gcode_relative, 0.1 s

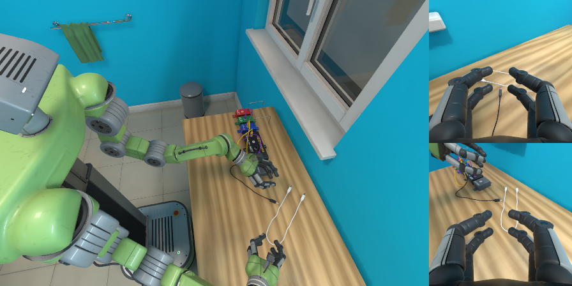R 560 -269 174, 52 66 -54, 79 -62 0, 27, tips 18 -22 147, 18 21 146, -18 22 147, -18 -22 147. L 650 -48 188, 71 -50 -49, -57 -82 1, 27, tips 18 21 147, 18 -22 147, -18 -22 147, -18 22 147. Base. Camera 381 -361 924, 8 59 -80, 98 -18 -3

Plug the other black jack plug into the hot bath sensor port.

T1 G91 G1 X0.0 Y0.0 Z0.0 A0.0 B0.0 C0.0 S27.7
T2 G91 G1 X0.1 Y-0.7 Z-16.1 A0.0 B0.0 C0.0 S27.2
